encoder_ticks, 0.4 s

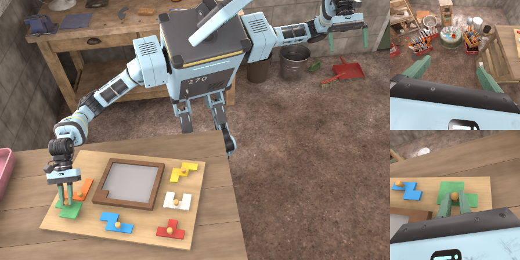R joints 16 61 33 87 -115 55 -7, 494 -705 68, 75 -16 -64, -21 -98 0, 18. L joints 7 78 77 114 -78 93 -6, 386 496 370, 75 -23 -62, -39 -91 -13, 110. Torso joints 393. Base. Camera 1222 -361 1078, -66 16 -74, 31 95 -6
2230,2742,2421,3040,744,2679,1967,18,2123,2941,2922,3349,1155,3103,1978,110,393,0,0,2048

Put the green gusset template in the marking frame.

2165,2684,2468,3282,626,2762,2149,0,2123,2941,2922,3349,1155,3103,1978,110,392,0,0,2048
